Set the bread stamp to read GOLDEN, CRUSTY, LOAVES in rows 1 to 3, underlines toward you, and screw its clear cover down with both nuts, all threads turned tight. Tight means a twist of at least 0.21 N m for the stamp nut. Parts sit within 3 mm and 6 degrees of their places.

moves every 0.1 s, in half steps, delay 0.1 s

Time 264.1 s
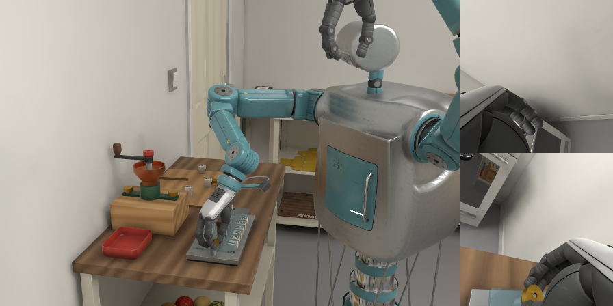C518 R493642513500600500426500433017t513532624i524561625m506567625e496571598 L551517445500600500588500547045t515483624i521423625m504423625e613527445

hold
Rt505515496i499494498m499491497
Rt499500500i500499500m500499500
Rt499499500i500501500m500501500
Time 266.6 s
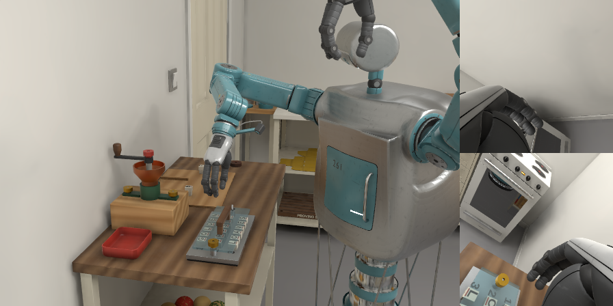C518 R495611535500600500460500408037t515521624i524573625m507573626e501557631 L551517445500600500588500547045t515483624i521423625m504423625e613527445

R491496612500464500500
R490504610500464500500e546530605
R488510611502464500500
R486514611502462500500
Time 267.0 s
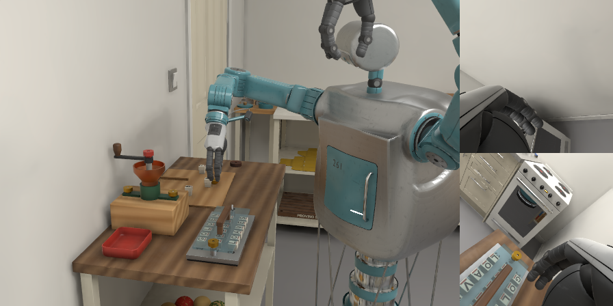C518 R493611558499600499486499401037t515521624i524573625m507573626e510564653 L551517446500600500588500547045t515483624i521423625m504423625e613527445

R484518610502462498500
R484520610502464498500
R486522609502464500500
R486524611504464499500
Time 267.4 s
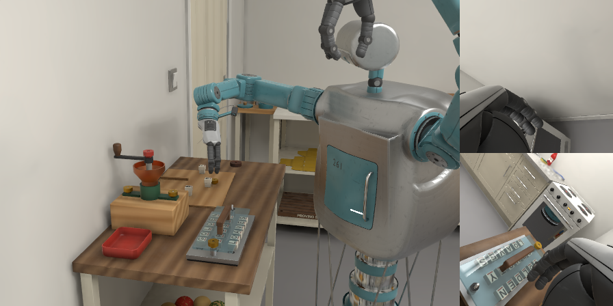C518 R490615584499600499516499401037t515521624i524573625m507573626e521570666 L551517445500600500588500547045t515483624i521423625m504423625e613527445

R486526609504464499500
R486528609502464500500
R488530609502464500500
R490530610504462499500
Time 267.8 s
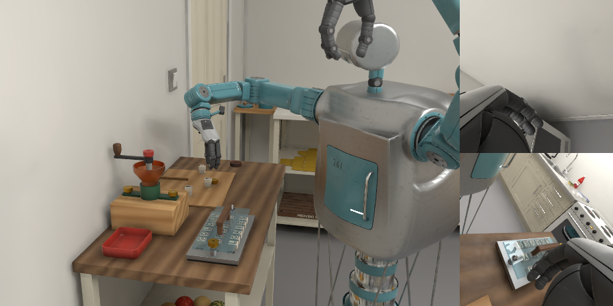C518 R487620604499600499538499407037t515521624i524573625m507573626e528573671 L551517445500600500588500547045t515483624i521423625m504423625e613527445

R492534610504462499500
R496536607502464500500
R502542606504464499500
R505546603504464499500
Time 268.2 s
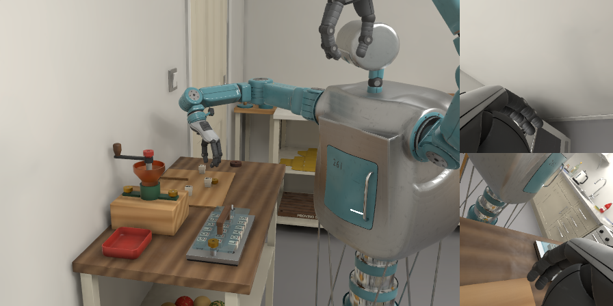C518 R486627626499600499561499421037t515521624i524573625m507573626e531574674 L551517445500600500588500547045t515483624i521423625m504423625e613527445

R509552594504464499500
R514558579504462499500
R513556552504462499500
R508546529502466500500
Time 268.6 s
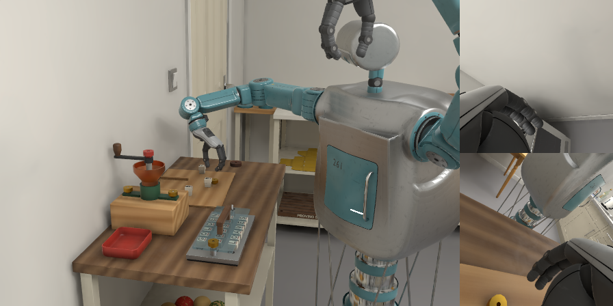C518 R489638642500600499580500440037t515521624i524573625m507573626e532575674 L551517446500600500588500547045t515483624i521423625m504423625e613527445

R502528512502478500500
hold
hold
hold
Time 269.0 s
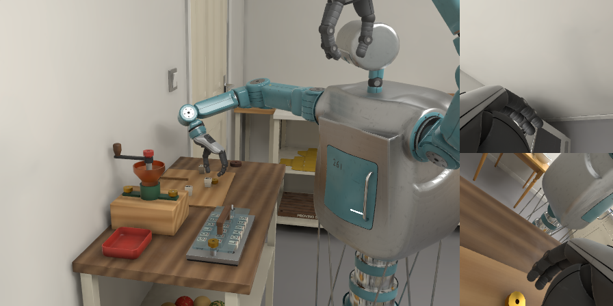C518 R489642644500600500585500448037t515521624i524573625m507573626e530575673 L551517445500600500588500547045t515483624i521423625m504423625e613527445

R500516500
R500532502
R500536502
R500530502t500503500i500497500m500496500
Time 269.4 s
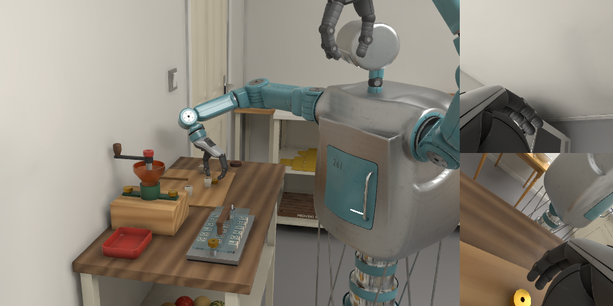C518 R489647644500600500585500448037t515521624i524573625m507573626e529576672 L551517445500600500588500547045t515483624i521423625m504423625e613527445

R500522500t500505500i500495500m500494500
R500514500t500505500i500495500m500494500
Rt500505500i500495500m500494500
Rt500504500i500495500m500494500
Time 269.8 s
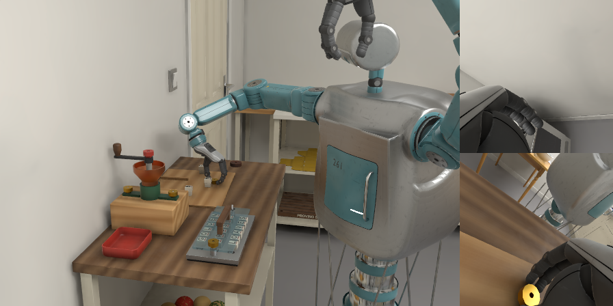C518 R489650644500600500585500448024t515527624i524566625m507565626e528577671 L551517445500600500588500547045t515483624i521423625m504423625e613527445

Rt500504500i500495500m500494499
Rt500499500i500495500m500499499
Ri500495500
Rt500505499i499499500m500497499
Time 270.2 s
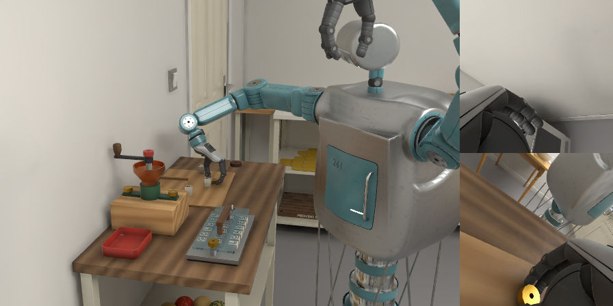C518 R489650644500600500585500448023t515525625i524562626m507564626e528577671 L551517445500600500588500547045t515483624i521423625m504423625e613527445

Rt501512498i499498499m500494499
Rt501511498
Rt501511498i499496499m499494498
Rt501512497i499495498m499493497
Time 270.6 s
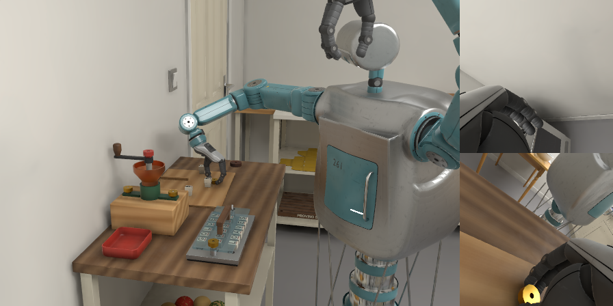C518 R489650644500600500585500448021t515528625i524563626m507563626e528577671 L551517445500600500588500547045t515483624i521423625m504423625e613527445

hold
hold
R500480500t500512497
R502458498500498500500
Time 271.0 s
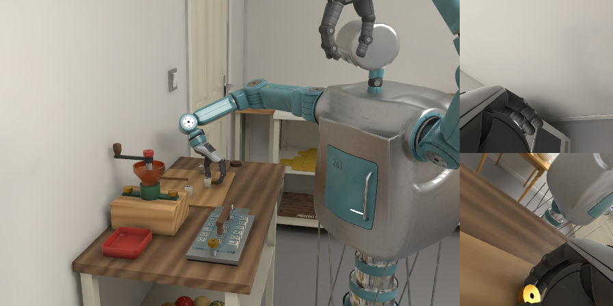C518 R489648644500600500585500448020t516528625i524562625m506563626e529576672 L551517445500600500588500547045t515483624i521423625m504423625e613527445

R503442485500488500500
R508438468500478500500t500513496m500493497
R513448444500468500500t500514496i499494499m500492497
R518462427500462500500t500516495i499493498m500491496
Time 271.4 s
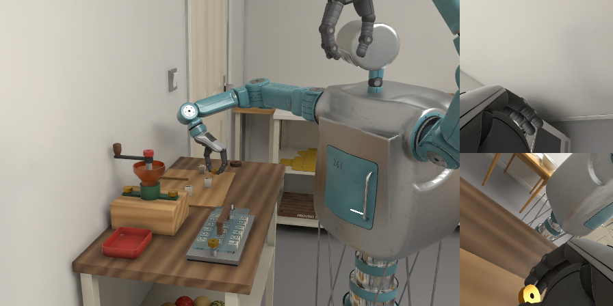C518 R491637637500600500592501461020t516528624i524562625m506563626e529575672 L551517445500600500588500547045t515483624i521423625m504423625e613527445

R519474416500460498500
R519482412500460498500
R521486412500462498500
R521488412500462500500e452492455
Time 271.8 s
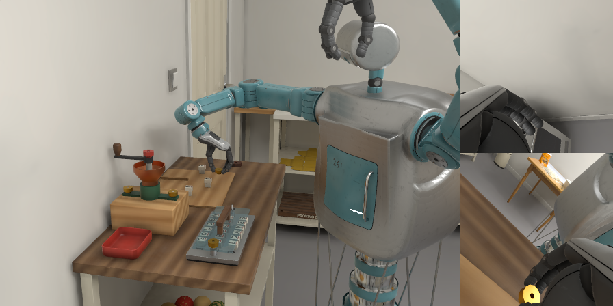C518 R495632619500600501599500489019t515528624i524561625m507563626e520575665 L551517445500600500588500547045t515483624i521423625m504423625e613527445

R521488412498462500500
R521490412498460500500
R521492412500460498500
R519494412500462498500
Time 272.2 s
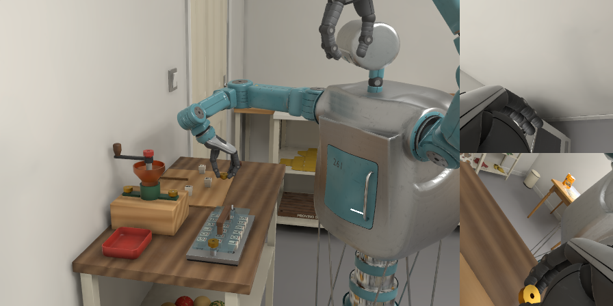C518 R499630601500600501598500518019t515528624i524561625m507563626e509574652 L551517445500600500588500547045t515483624i521423625m504423625e613527445

R519496412500462498500e453494420
R521498412498460500500e458492415
R521500412498460500500e463496410
R519506414500462500500e468502405
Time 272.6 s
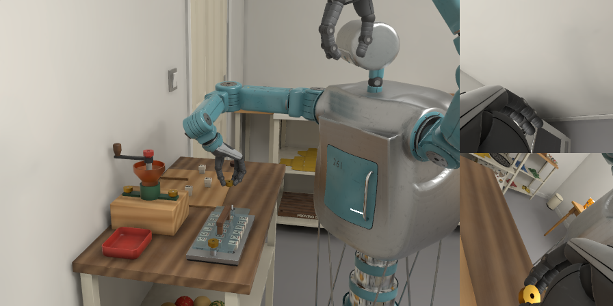C518 R504630582500600500589500545019t515528624i524561625m507563626e500573634 L551517445500600500588500547045t515483624i521423625m504423625e613527445

R517516425500462500500e475506409
R514526438498464500500t500512497i500497499m499493497e484502422
R509532463498472500500i500496499m499492497e493496444
R503534487500482500500e497500474
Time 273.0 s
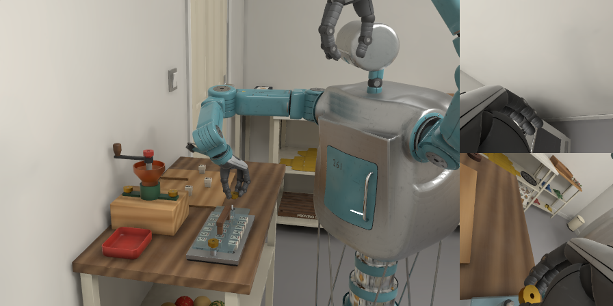C518 R506635569500600500575500566020t515528624i524562625m506563626e496573617 L551517445500600500588500547045t515483624i521423625m504423625e613527445

R502522500t500514496e499504494
Rt499512497i499496499e500504500
R498500500498500500500m500492497
R500500500
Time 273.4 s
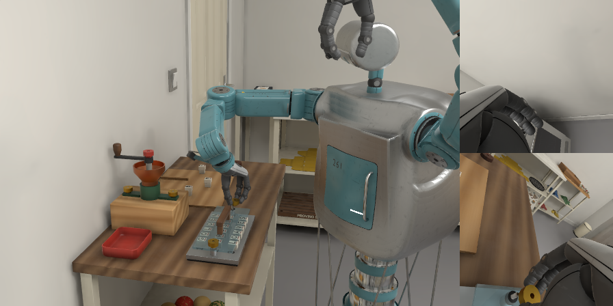C518 R507637569500600500572500569020t515528624i524561625m506563626e496574616 L551517445500600500588500547045t515483624i521423625m504423625e613527445

hold
R497500505
R490500512
R491502514
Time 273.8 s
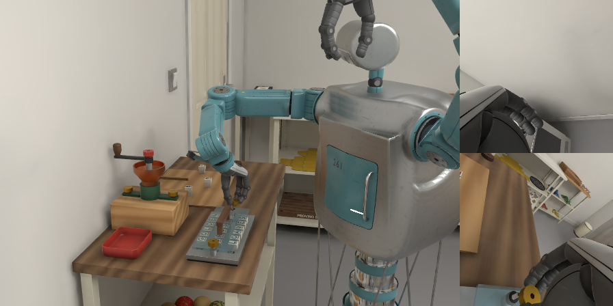C518 R506638570500600500572500569020t514528624i524561625m506563626e496574617 L551517445500600500588500547045t515483624i521423625m504423625e613527445

R494502509
R497506505
R498510500
R500510500
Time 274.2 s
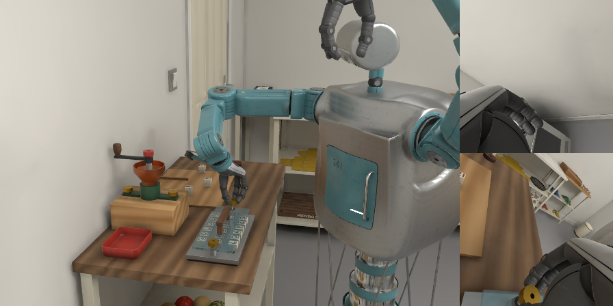C518 R505639571500600500573500569020t514528624i524561625m506563626e496575618 L551517445500600500588500547045t515483624i521423625m504423625e613527445

hold
hold
hold
R500504500t501517495i499494498m500489495
R500510500500508500500t502521493i498492497m499487494
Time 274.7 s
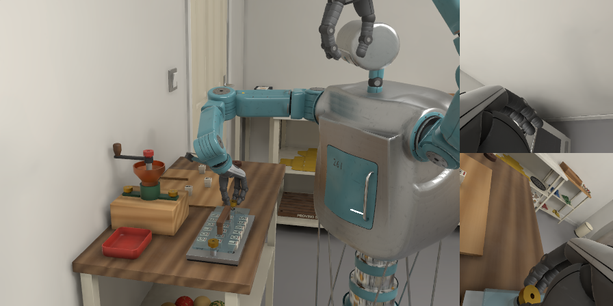C518 R505640571500600500572500569019t514528624i524561625m506563626e496575618 L551517445500600500588500547045t515483624i521423625m504423625e613527445

R500508500500546500500t502522493i498491497
R500502500500588500500m499487494e509502551
R502500500500610498500
R502500500500614498500
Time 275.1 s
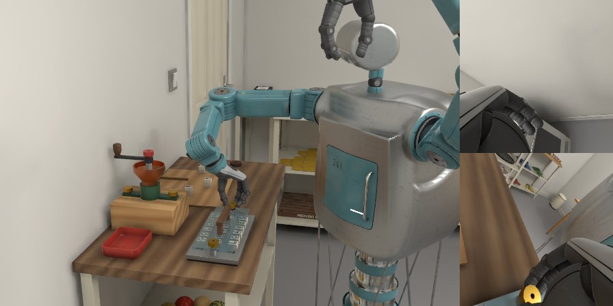C518 R505641571500600500599500513019t515528624i524561625m506562625e498576627 L551517446500600500588500547045t515483624i521423625m504423625e613527445

R502500500500612500500t502525492i498491497m500486494e528500586
R502500500502612500500t501522493i499492497m500487494
R500498500500614500500
R500500500500614500500t502525492i498491497m499486494e551492587
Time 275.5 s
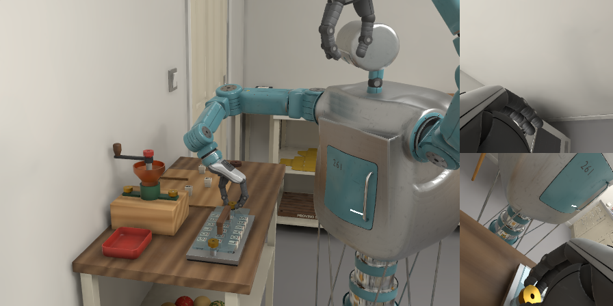C518 R505641571500600501583500444019t514528624i524560625m507563625e505577646 L551517445500600500588500547045t515483624i521423625m504423625e613527445

R500500500500608500500t503528490i498490497m499484493
R500500500500604500500t504530489i497488496m499482492
R500500500500596500500
R500500502500584500500
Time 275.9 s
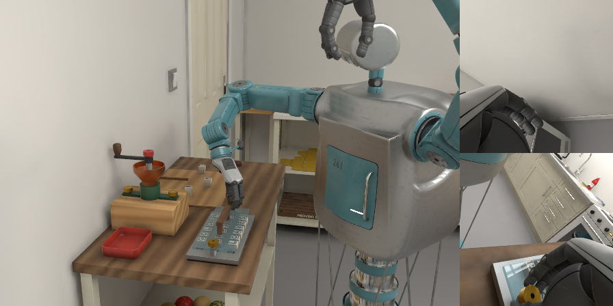C518 R505641571501600501514501401018t514529624i524561625m507563625e515575660 L551517445500600500588500547045t515483624i521423625m504423625e613527445

R502500502500576500500
R502500500500552500500
R502500500500524500500t503524492i499490497m498485494
Rt501509498i500496499m499494498
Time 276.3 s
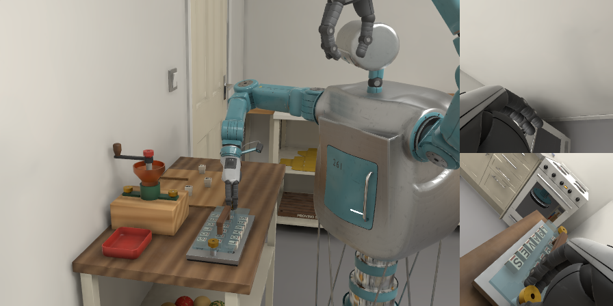C518 R505641571501600500483500401018t514529624i524561625m507563626e519576664 L551517445500600500588500547045t515483624i521423625m504423625e613527445

Rt501500500i500501500m501500500
Rt500499500i499502500m501501500
R500500502500492500500t501499500i499502500m501502500
R500502502502466502500t501498500i500502500m500502500
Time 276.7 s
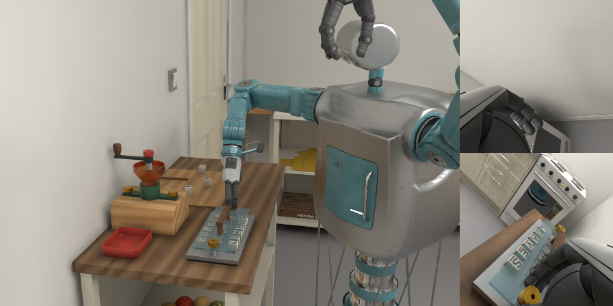C518 R505641571501600500487500401023t514527625i523563625m507566626e519576664 L551517445500600500588500547045t515483624i521423625m504423625e613527445

R498502500502440502500t501496500i500505500m500504499
R498500500500424500500t500494500i500509500m499507499
R498500498498410500500t500496500i500507500m499505500e460492455
R500500498498396500500
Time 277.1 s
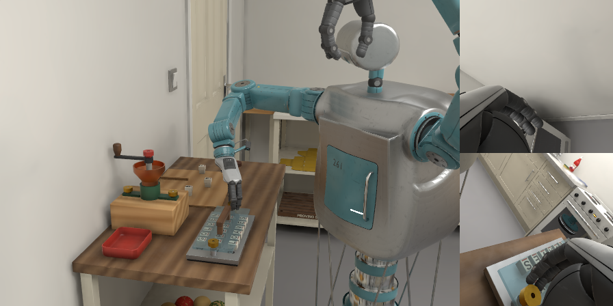C518 R505641571500600501536500407035t514522625i524571625m507572625e514575658 L551517446500600500588500547045t515483624i521423625m504423625e613527445

R500498498500390500500t501500500
R502500498500388498500
R502500498500386500500
R502500500498386500500e458500405
